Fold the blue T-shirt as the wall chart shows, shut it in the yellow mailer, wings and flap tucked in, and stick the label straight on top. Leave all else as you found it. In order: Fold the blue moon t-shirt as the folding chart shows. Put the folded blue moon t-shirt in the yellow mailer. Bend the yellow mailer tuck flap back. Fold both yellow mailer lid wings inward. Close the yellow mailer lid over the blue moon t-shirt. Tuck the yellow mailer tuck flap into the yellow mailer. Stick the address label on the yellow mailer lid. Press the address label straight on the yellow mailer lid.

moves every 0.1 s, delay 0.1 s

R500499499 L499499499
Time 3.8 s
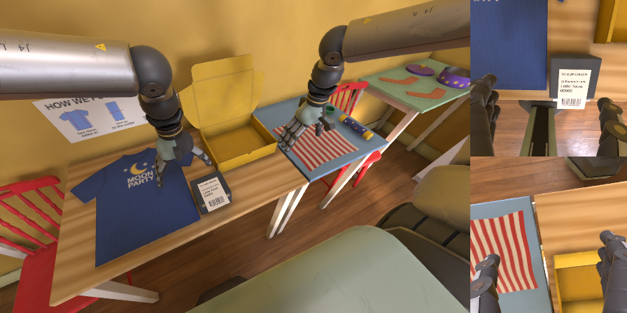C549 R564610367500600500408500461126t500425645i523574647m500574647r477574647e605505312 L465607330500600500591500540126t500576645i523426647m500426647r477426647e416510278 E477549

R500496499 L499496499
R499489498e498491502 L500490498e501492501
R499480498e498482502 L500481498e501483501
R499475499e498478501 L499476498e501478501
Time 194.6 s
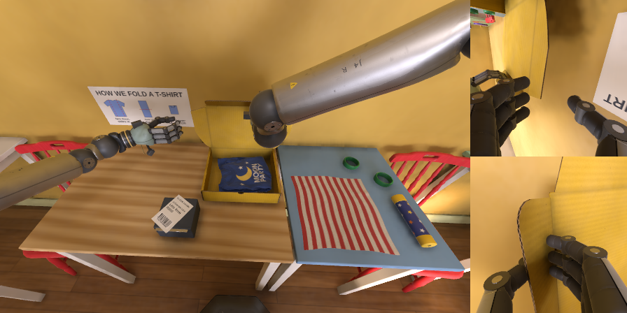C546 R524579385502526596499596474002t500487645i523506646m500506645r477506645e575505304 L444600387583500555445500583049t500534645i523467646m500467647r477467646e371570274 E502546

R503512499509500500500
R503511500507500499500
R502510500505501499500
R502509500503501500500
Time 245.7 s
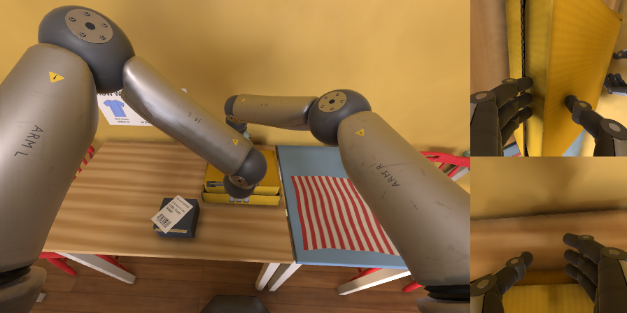C546 R505639402501588547600500498040t500470645i523527647m500528646r477528646e550545317 L507631342502583555502445583042t500531645i523471646m500471647r477471647e456517312 E502546

L500495493494500500500t500497499
L500496493493500500500i500503500m500503499
R501496499 L500498495493500501500t500497499i500500501m500500501r500501500
R501493501 L500500496493500501500i500498501m500498501r500499500
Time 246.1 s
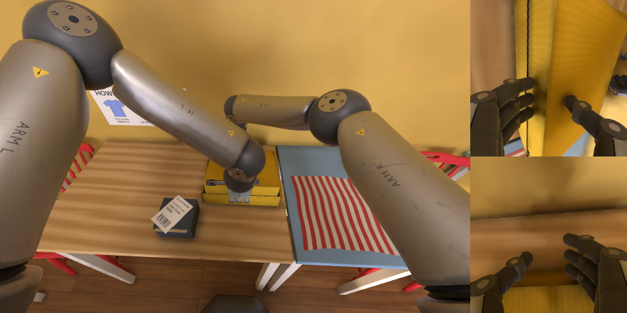C546 R504639402501588547600500498040t500470645i523527647m500528646r477528646e550545317 L507629339501587548502452587038t500530645i523474646m500474646r477474647e453516312 E502546

R501488502 L500504497493500500500r500498500
R501483502 L501507497493500500500m500499500e496504502
R502481502 L500508497
R503481500 L500507498498500500500t500497500
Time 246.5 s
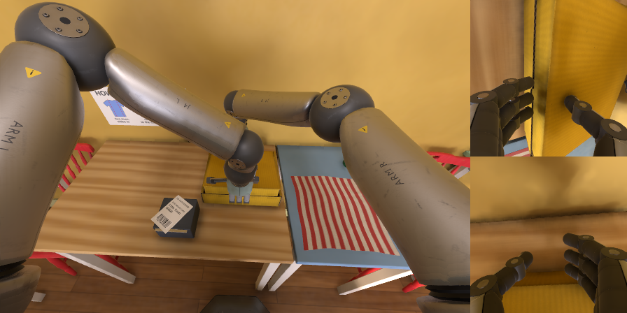C546 R505634403501588547600500497040t500470645i523527647m500528646r477528646e550542316 L507631338501592539502461592040t500530645i523472647m500472647r477472647e451517313 E502546

R505481498 L500508498
R507482496 L500509498
R510483494 L500510498
R512483492 L500509498
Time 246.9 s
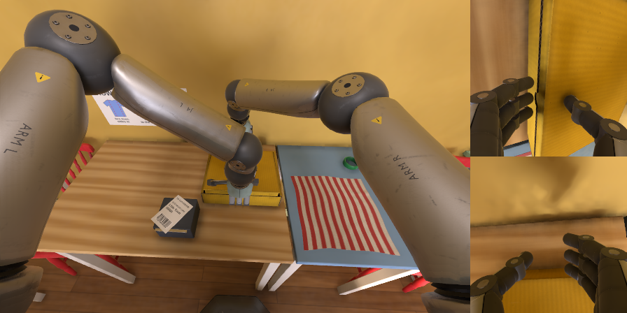C546 R507625403501588547600500497040t500470645i523527647m500528646r477528646e555535316 L507635338501593537502463593039t500529645i523472647m500472647r477472647e451520314 E502546

R513485491 L501508498
R513488491 L501507498
R510491493 L500505499
R507494495 L500504499
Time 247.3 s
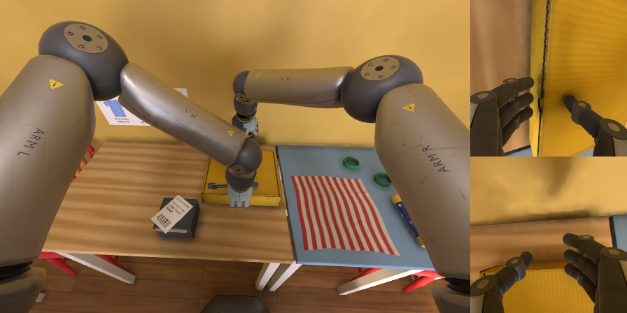C546 R512620400501588547600500497040t500470645i523527647m500528646r477528646e561531315 L507638338501593537502463593039t500530645i523472647m500472647r477472647e452522315 E502546

R503497497
R501499498 Lt500498500
hold
hold
L500497499
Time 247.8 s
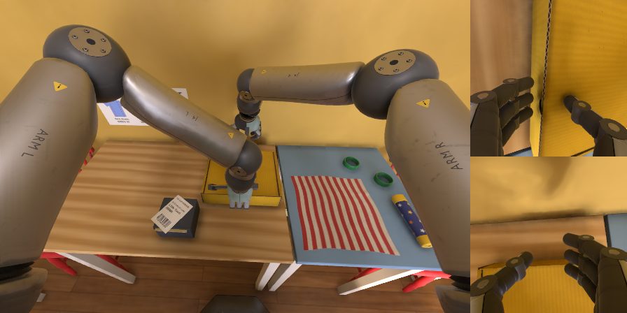C546 R514619399501588547600500497040t500470645i523527647m500528646r477528646e563530315 L507639338501593538502462593039t500529645i523472647m500472647r477472647e452523315 E502546

L499493499499500500500
L499487500499500500500t500499500
L499482499498500500500t500501500
L499480498497500500500
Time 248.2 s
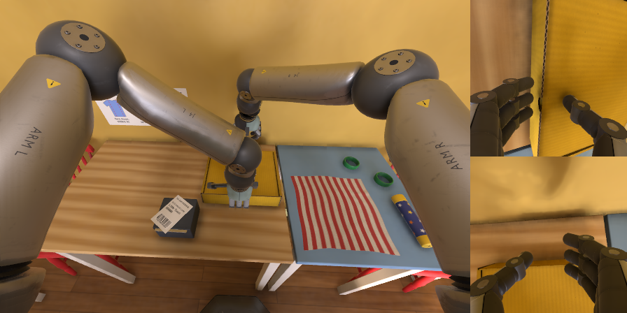C546 R514619399501588547600500497040t500470645i523527647m500528646r477528646e563530315 L507637338501593537502463593038t500528645i523472647m500472647r477472647e451521314 E502546

L497481497496500500500
L496483497496501500500t500501500
L492487495495502501500
L482488493494505501500e479490495
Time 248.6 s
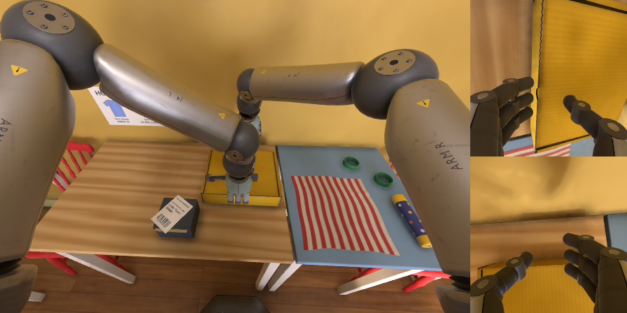C546 R514619399501588547600500497040t500470645i523527647m500528646r477528646e563529315 L506629337501595531503469595039t500529645i523472647m500472647r477472647e446516313 E502546

L472490490494508501500
L463491487493511501500
L456493484492513501500
L454493484492514501500
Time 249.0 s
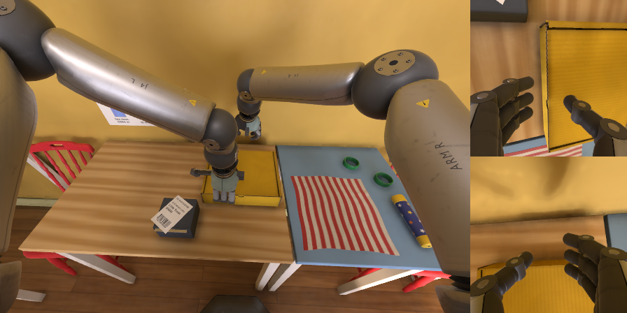C546 R514619399501588547600500497040t500470645i523527647m500528646r477528646e563530315 L495625333503598522514478596039t500529645i523472647m500472647r477472647e432512309 E502546

L455495484493514502500e456496483
L459497485494513502500e464497483
L465499487494512502500e469502486
L468501488495511502500e469512490
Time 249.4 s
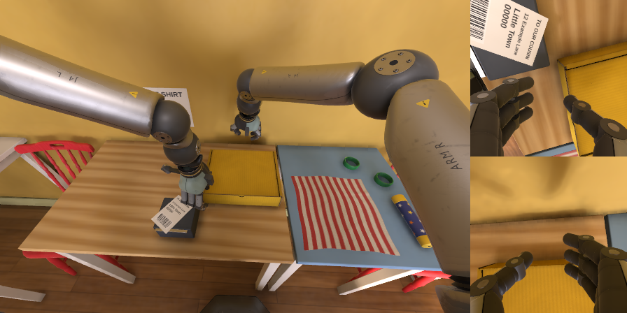C546 R514619399501588547600500497040t500470645i523527647m500528646r477528646e564530315 L476623325504599511535488593039t500529645i523472647m500472647r477472647e413510302 E502546

L470503488496510502500e471515491
L472506489496509503500e474520494
L473507489496509503500e477520494
L477507490497508502500
